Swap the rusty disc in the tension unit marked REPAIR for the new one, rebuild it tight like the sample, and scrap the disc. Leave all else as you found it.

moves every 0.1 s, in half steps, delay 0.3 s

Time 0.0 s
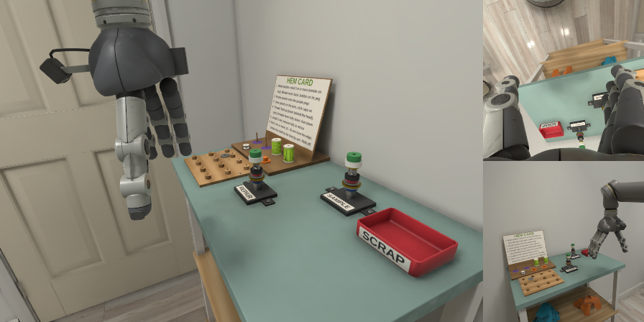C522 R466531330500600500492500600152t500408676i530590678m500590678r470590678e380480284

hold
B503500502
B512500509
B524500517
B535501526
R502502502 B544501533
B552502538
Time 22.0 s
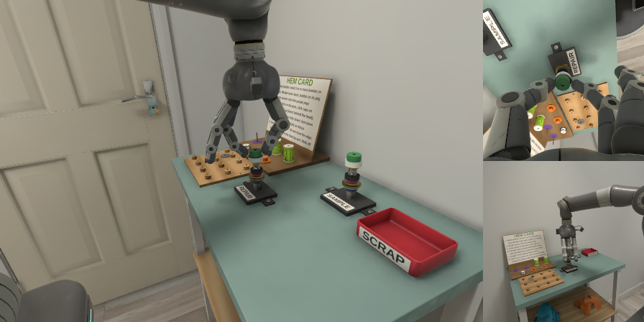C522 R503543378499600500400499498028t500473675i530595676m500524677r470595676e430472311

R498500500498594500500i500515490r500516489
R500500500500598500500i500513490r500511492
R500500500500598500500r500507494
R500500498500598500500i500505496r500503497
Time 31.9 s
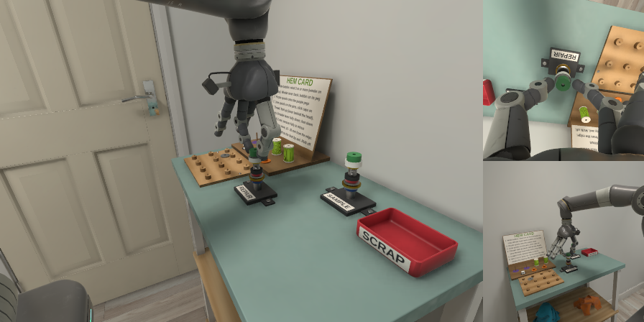C522 R503543378500600500468500595031t500472675i530624658m500526678r470621660e429472312

R500500500500594500500
R500500500502594500500r500504496
R500500500502594500500
R500500500500594500500
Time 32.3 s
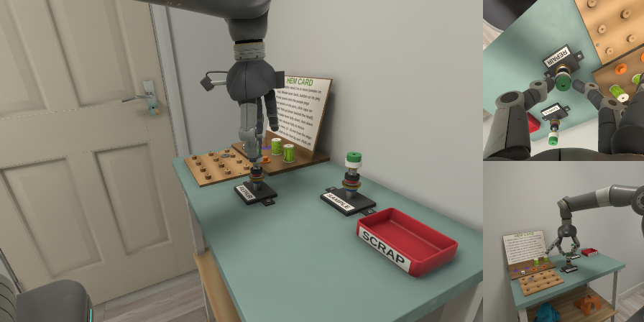C522 R503543378500600500539500592031t500472675i530625656m500526678r470622660e429472313

R500500500500594500500
R500500500500594500500
R500500500500594500500
R500500500502594500500
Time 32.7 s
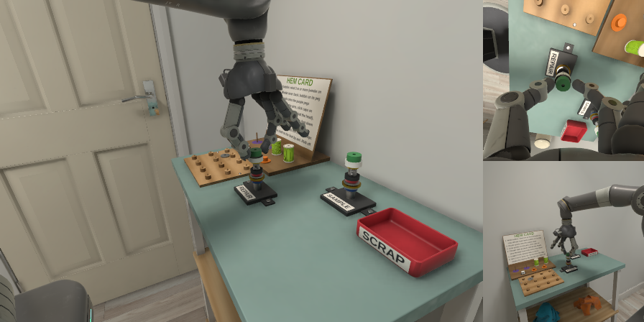C522 R503543378500600500586499550031t500472675i530625656m500526678r470622660e428472313

R500500500502596500500
R500498498500598500500
R500500500500598502500
R500500500500598500500
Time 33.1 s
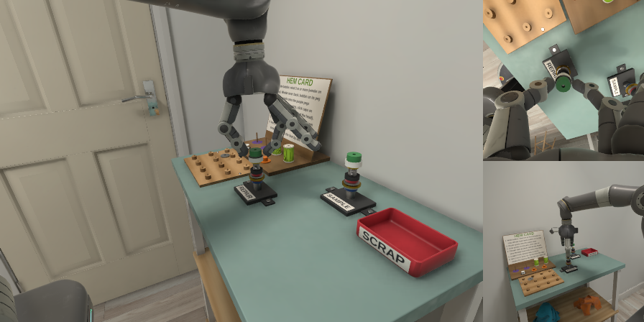C522 R503543378501600501596500471031t500472675i530625656m500526678r470622660e427472313

R500500500500598500500
R500500500500598500500
R500500500500598500500e492502510
R500500500500598500500
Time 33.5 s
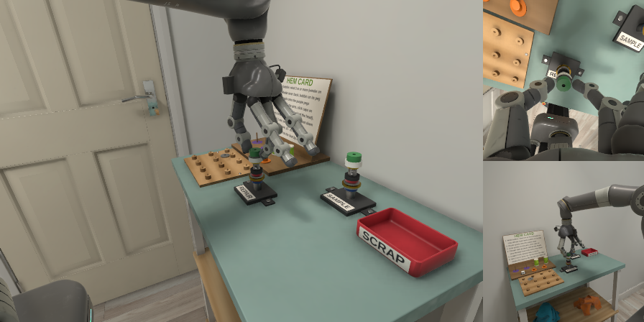C522 R503543378500600500549500413031t500472675i530625656m500526678r470622660e427472314

R498500502500598500500
R500500500500598500500
R500500500500598500500
R500500500500598500500
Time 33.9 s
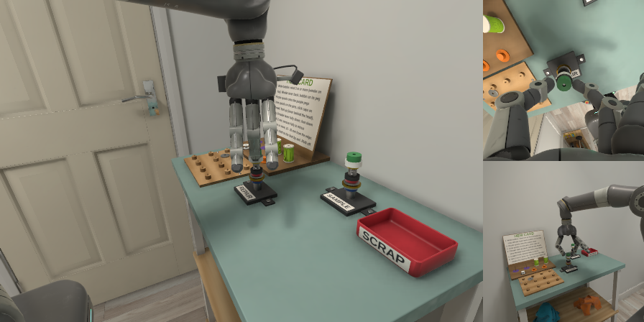C522 R503543378500600500485500401031t500472675i530625656m500526678r470622660e426473316

R500500498500586500500
R500498500500548500500
hold
R500500500
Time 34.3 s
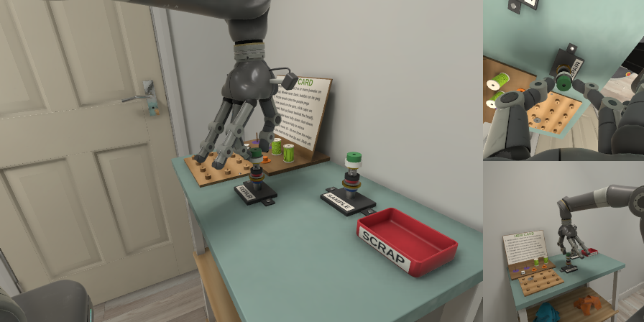C522 R503543378500600500418500443031t500472675i530625656m500526678r470622660e425473317

hold
hold
hold
hold
R500502500
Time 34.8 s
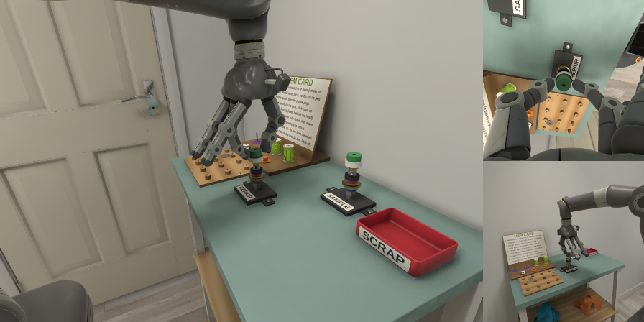C522 R503543378500600500415500448031t500472675i530625656m500526678r470622660e425473317

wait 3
Rt500505500m500494500r500503497
Rt500511500m500488500
R498500498t500511501m500489500
Rt500499499i500499501m500497498
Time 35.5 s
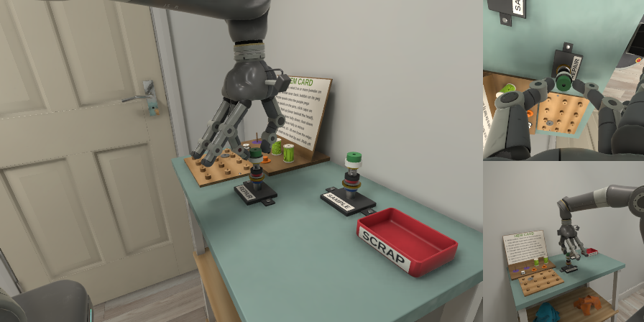C522 R503544378500600500415500448031t500472675i530625657m500526678r470622660e425473317

Rt500504497i500494505m500489494r500501499
Rt500511494i500493506m500481491r500497502
R500500500500490500500t500513495i500493506m500480492r500494505
R500500500500456500500t500514495i500492506m500479492r500493505
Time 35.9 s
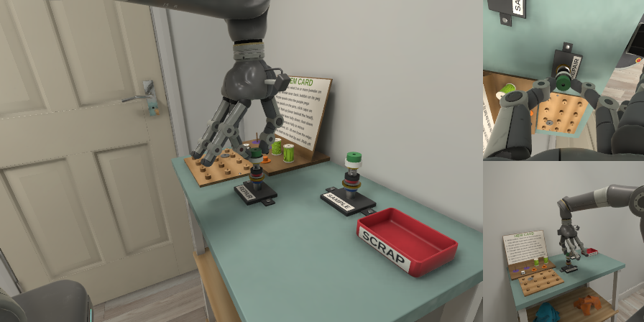C522 R503544378500600500415500448022t500475676i530623658m500521678r470620661e425473317

R500498500500424500500i500492506r500495503
R502498500500408500500i500492506r500496503
R500498500500404500500i500492505r500493504
R500498500500402500500i500492505
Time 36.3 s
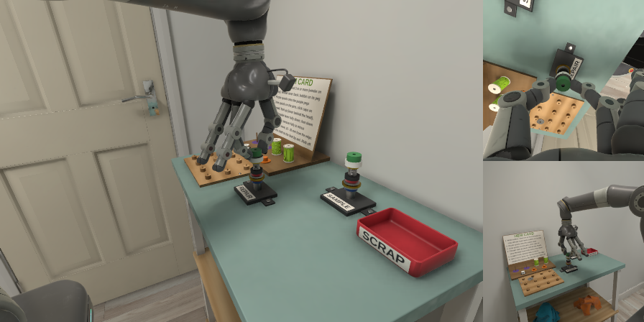C522 R503544378500600500429500430020t500476675i530615665m500520677r470612668e425473316

R500498500500402500500i500494504r500497502
R500498502500402500500i500493504r500495502
R500498502500402500500i500496502r500496502
R500498502500402502500
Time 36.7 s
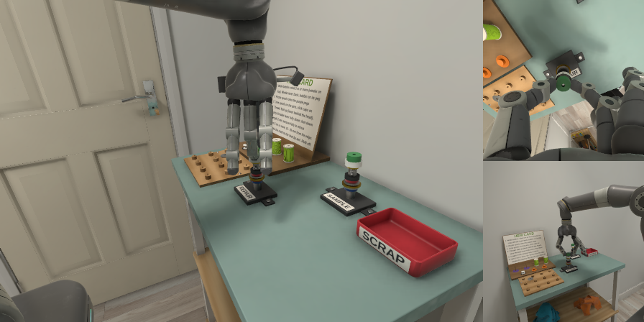C522 R503544378500600500504500400020t500477675i530605672m500520678r470605672e426472315

R498498502500400502500i500498501r500496502
R498498502500400500500
R498498502502402500500
R498498502502402500500i500498500r500497501
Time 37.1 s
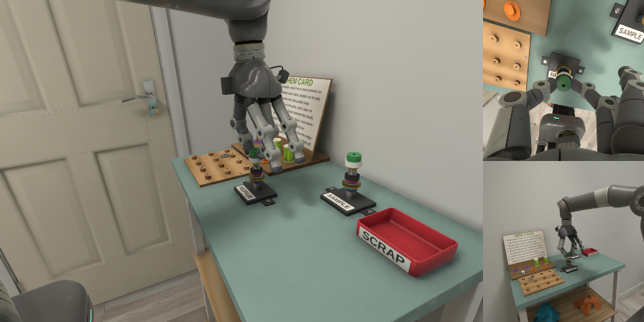C522 R503544378500600499572500431020t500477675i530600674m500521678r470600674e427473315

R498498502500402500500
R498498502500402500500i500498501r500498501
R498500502500400502500i500497501
R498498502500400500500
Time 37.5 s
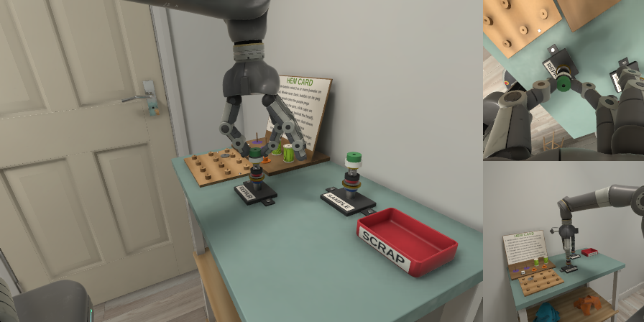C522 R503544377501600500600499499020t500477675i530597675m500521678r470596676e427472314

R498498502500402500500
R498498502500402500500
R498498502498402500500
R498498502498402500500
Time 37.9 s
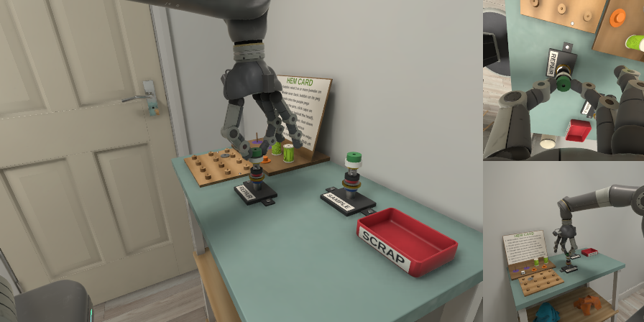C522 R503543378501600500573499568020t500477675i530594676m500521678r470595677e428472313

R498500502500404502500
R498498500500404502500
R498498500500404500500
R498498500500406500500
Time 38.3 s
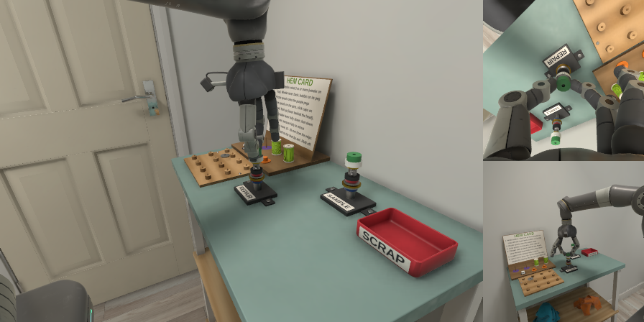C522 R503544378500600500507500600020t500477675i530594676m500520678r470595677e428472312

R498498500500406500500
R498498500498406500500
R498498500498406500500
R498498500500406500500
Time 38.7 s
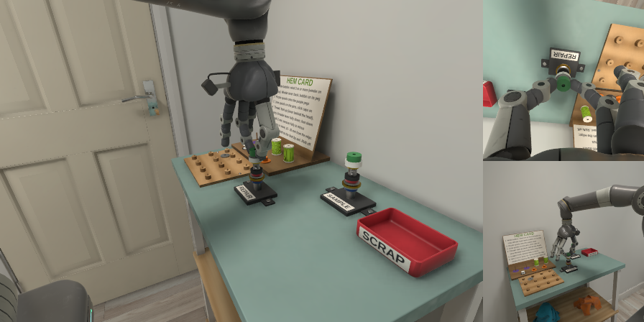C522 R503543378500600501439499579020t500477675i530594676m500520678r470595677e429472312

R498498498500404500500
R500498500500416500500
R500498500500456500500
hold
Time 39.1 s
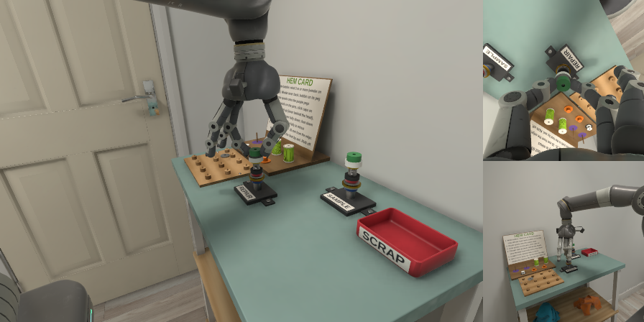C522 R503543378500600500402500518020t500477675i530594676m500520678r470595677e430472311

hold
hold
hold
hold
hold
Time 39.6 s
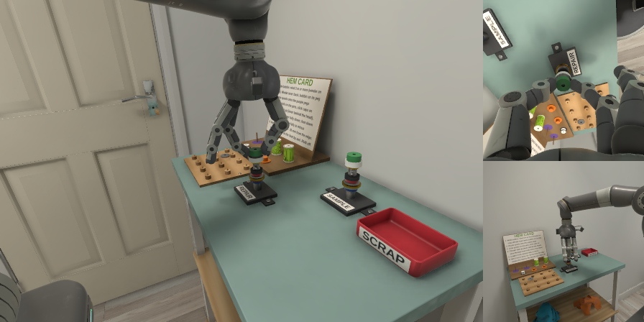C522 R503543378500600500400500499020t500477675i530594676m500520678r470595677e430472311

hold
Rt500508497m500487495
Rt500501500m500498500
Rt500499500m500501500
Rt500498500m500502500
Rt500497500m500503500
hold
Ri500502499r500502499
Ri500515492m500502500r500515491
R500500500500512500500i500517491r500519489
R500500500500546500500i500520488r500519488
R500500500500576500500i500517488r500516489
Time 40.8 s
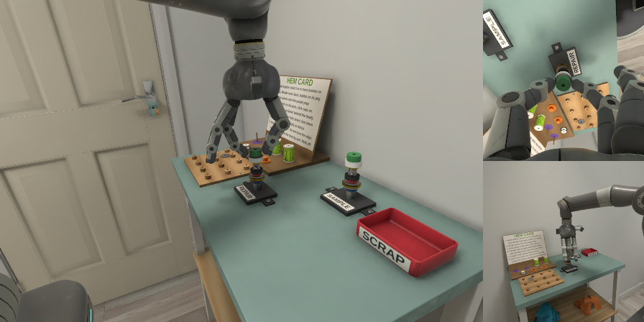C522 R503543378500600500400500499029t500473676i530595676m500525679r470596676e430472311

R500498498500592500500r500511492
R500498498500596500500t500499500i500507494r500506495
R500500500500596500500i500504497r500503497
R500500500500596500500
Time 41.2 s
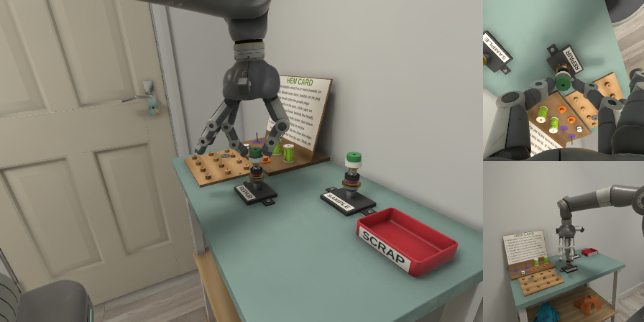C522 R503543378500600500408500539030t500473676i530619661m500526679r470620661e430472311

R500500500500596500500
R500500500500598500500
R500500500500596500500
R500500500500596500500
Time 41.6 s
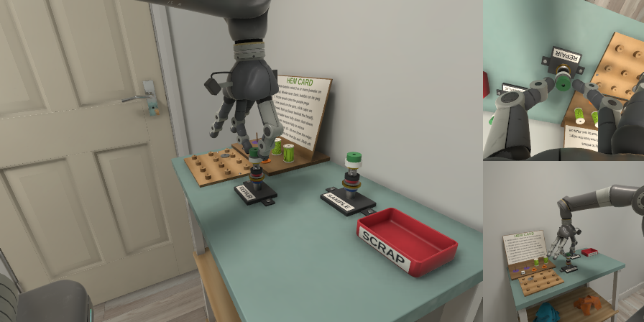C522 R503543378500600500458500591031t500472676i530625657m500526679r470624657e429472312

R500500498500596500500
R500500500500596500500
R500500500500596500500
R498500500502596500500
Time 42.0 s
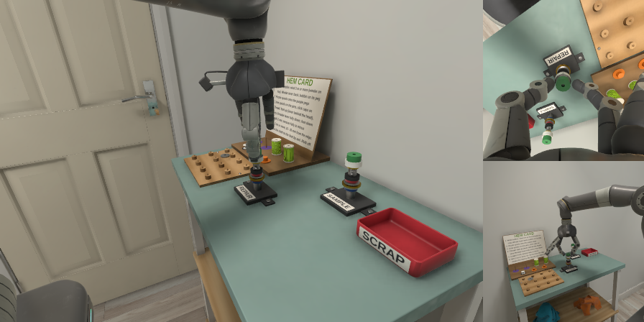C522 R503543378500600500531500595031t500472676i530625657m500526679r470625657e429472313

R500500500500598498500
R500498500500598500500
R500500500500596500500
R500500498500596500500
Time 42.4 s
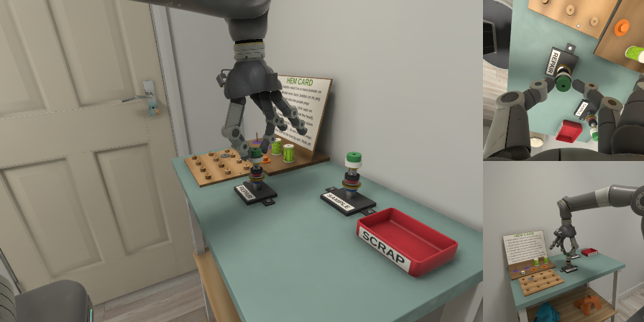C522 R503543378500600500587500549031t500472676i530625657m500526679r470625657e428472313

R500500500500596500500
R500500502500596500500
R500500500500596500500
R500500500500574498500
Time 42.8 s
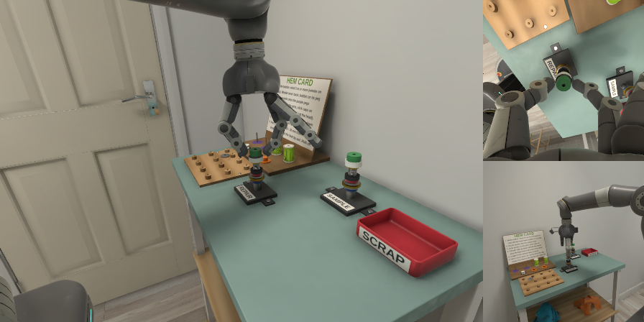C522 R503543378500600499597500476031t500472676i530625657m500526679r470625657e428473314

R500500500500534498500
R500498500500508500500
hold
hold
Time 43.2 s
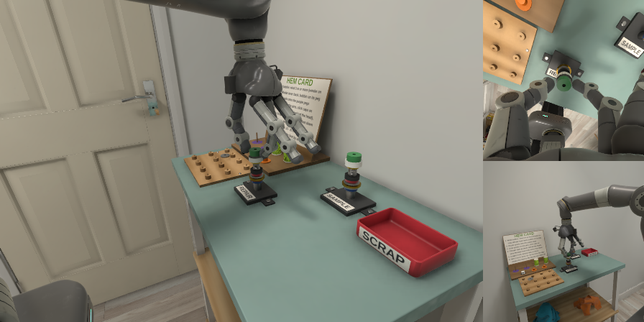C522 R503543378500600499566499425031t500472676i530625657m500526679r470625657e427472314

hold
Rt500504500m500495499
R500502498t500512500m500488499
hold
Rt500502499m500495498r500499501
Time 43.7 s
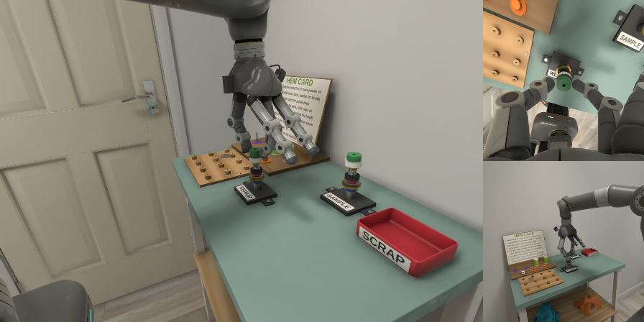C522 R503543378500600499565500424031t500472676i530625657m500526679r470625657e427473315

Rt500506496i500496503m500487494r500493506
Rt500511494i500492507m500479490
R498500500500494500500i500493506r500492506
R498500500500464500500t500514495i500492506m500478492r500492506
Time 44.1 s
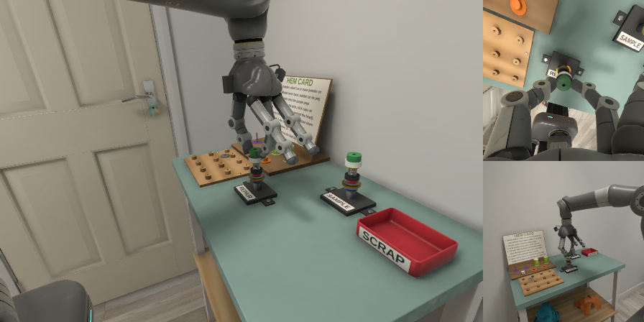C522 R503543378500600499565499424023t500476677i530624657m500522679r470624657e427472314

R500498500500430500500i500492506r500492506
R500498500500412502500i500492505r500492505
R498500500500406502500i500492505r500492505
R498498500500404500500i500492505r500492505
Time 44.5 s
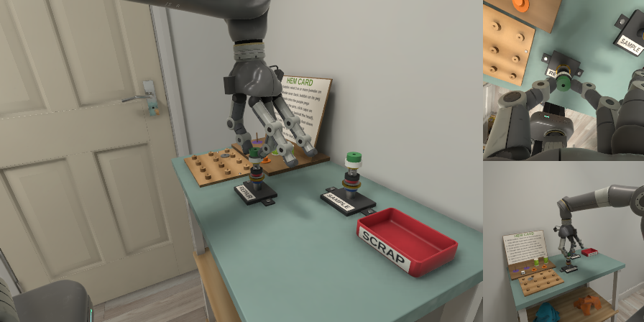C522 R503543378500600499579499438021t500476675i530614666m500521678r470614665e427472314

R498498500500402500500i500492505r500492505
R498500500500402502500r500492504
R498500500500404502500
R498498500500404502500m500478491r500496502
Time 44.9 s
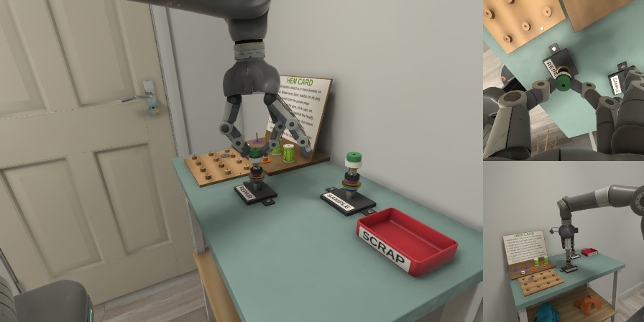C522 R503543378500600499600500496021t500477675i530606671m500521678r470605671e428472314

R498498500500404502500r500496501
R498500500500402500500
R498498500500402500500
R500498500498404500500
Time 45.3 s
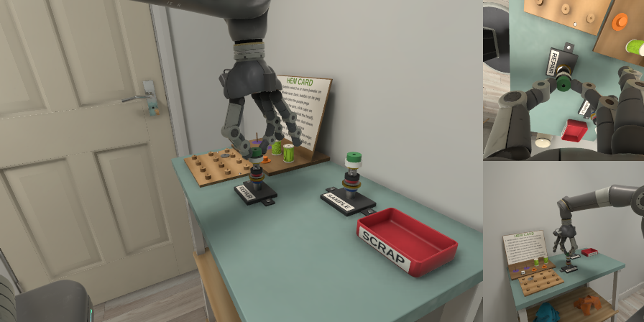C522 R503543378500600500576500565021t500477675i530600674m500521678r470597675e428472313

R500500498498404500500
R500500498500404502500
R500500500500402502500
R500500500500404500500
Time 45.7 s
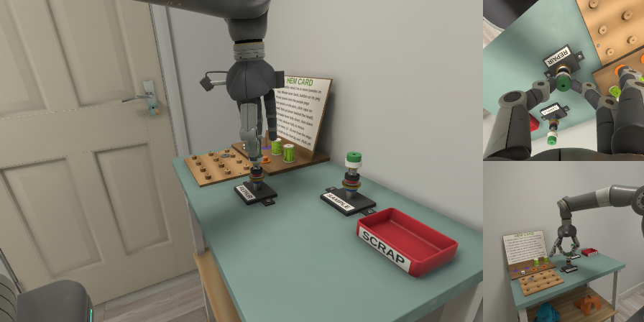C522 R503543378500600499502501600021t500477675i530600674m500521678r470594676e429472312

R498498500500404500500
R500498498498402500500
R500500500498402500500
R500500500500404500500
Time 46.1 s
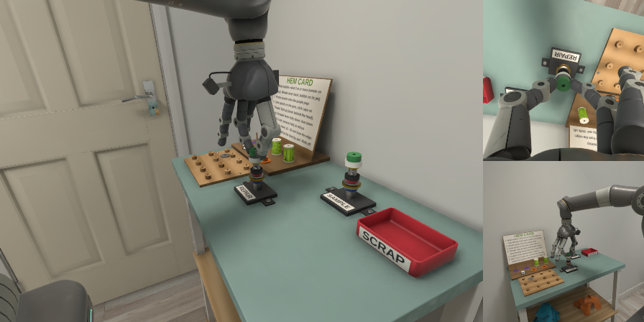C522 R503543378500600500434500575021t500477675i530600674m500521678r470594676e430472311

R500500500500416500500e496498502
R500500500500454500500
R500500500500486500500
hold
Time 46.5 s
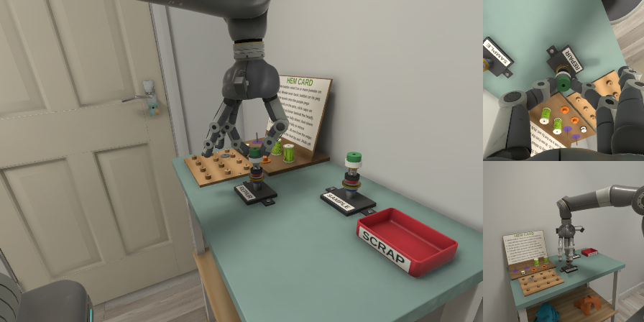C522 R503543378500600499401500511021t500477675i530600674m500521678r470594676e430472311

hold
R500496500
R500492500
R500488500
